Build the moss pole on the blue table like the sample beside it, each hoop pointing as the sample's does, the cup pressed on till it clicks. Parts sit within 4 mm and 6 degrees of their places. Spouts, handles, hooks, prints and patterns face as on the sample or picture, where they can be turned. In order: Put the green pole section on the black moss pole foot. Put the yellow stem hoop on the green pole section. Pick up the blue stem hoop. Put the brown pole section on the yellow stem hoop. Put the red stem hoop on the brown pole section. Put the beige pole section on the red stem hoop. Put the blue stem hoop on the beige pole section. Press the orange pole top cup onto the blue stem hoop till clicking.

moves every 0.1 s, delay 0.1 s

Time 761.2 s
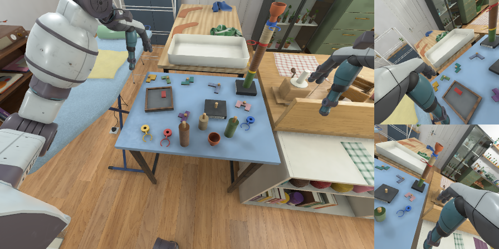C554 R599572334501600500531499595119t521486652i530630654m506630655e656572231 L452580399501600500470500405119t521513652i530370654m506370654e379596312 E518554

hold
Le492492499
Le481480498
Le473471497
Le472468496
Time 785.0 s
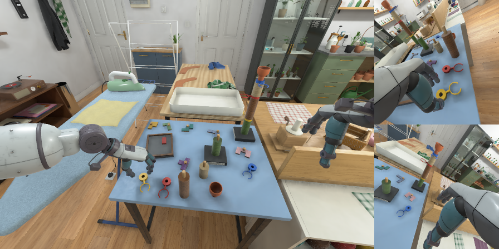C538 R599578330501600500531499595119t521486652i530630654m506630655e656578226 L449640350500600500407500462049t521477653i534407655m509407654e336556278 E518538

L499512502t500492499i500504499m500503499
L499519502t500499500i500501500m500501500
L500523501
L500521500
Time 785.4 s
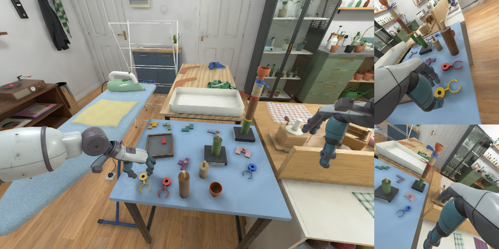C538 R599578330501600500531499595119t521486652i530630654m506630655e656578226 L449647351500600500407500462043t521473653i534410654m509410654e337560278 E518538

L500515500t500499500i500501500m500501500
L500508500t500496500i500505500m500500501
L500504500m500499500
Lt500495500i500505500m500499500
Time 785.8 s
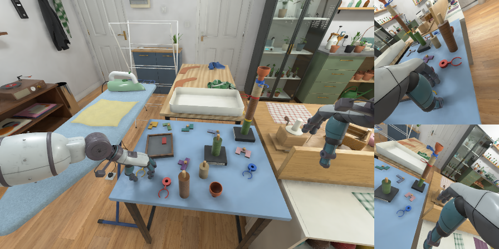C538 R599578330501600500531499595119t521486652i530630654m506630655e656578227 L449650352500600500407500462041t521473653i534412655m509410654e338562279 E518538

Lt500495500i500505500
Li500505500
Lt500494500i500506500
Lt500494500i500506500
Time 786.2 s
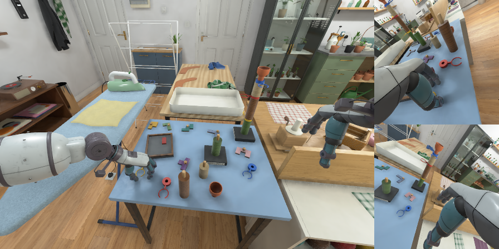C538 R599578330501600500531499595119t521486652i530630654m506630655e656578227 L449650351500600500407500462038t521471654i534415655m509409654e338562279 E518538

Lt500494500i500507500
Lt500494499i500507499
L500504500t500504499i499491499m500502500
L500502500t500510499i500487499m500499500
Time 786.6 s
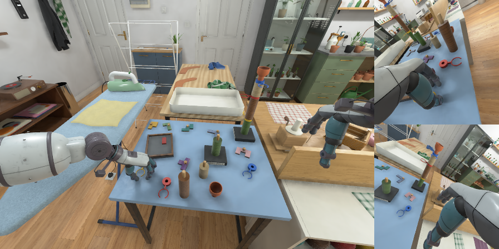C538 R599578330501600500531499595119t521486652i530630654m506630655e656578227 L449650351500600500407500462031t521467654i534423655m509409654e338562279 E518538

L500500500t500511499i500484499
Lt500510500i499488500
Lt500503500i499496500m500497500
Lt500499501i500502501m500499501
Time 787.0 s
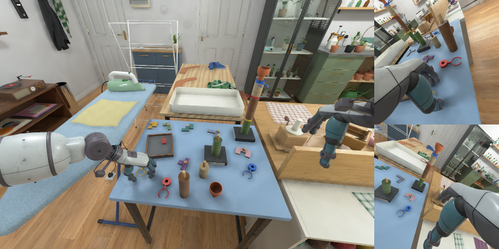C538 R599578330501600500531499595119t521486652i530630654m506630655e656578226 L449650351500600500407500462052t521479653i533404654m509409654e338562278 E518538

Lt500497501
L500499500t500497500i500499500m500500501
L500495500t500499500i500501500m500499500
L500490500
